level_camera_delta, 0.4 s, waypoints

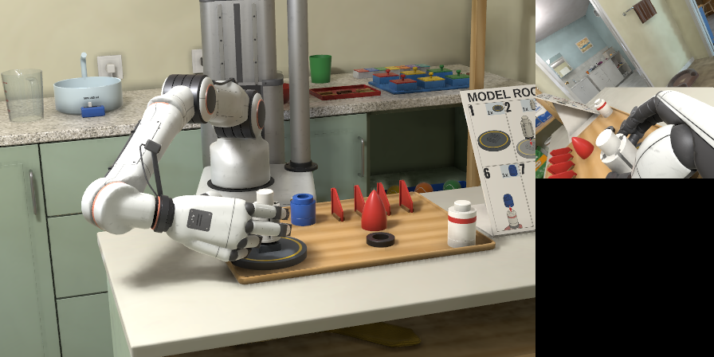R -23 520 1547, 58 34 75, 79 1 -61, 50, tips 22 30 177, 34 101 178, 9 102 178, -14 60 80, -31 60 72. Base. Camera 602, -1 28 96, 100 3 0

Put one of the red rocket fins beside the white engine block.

R500450501500500500515t500493500i500508500m500507500r500497506l501497506 B500500500
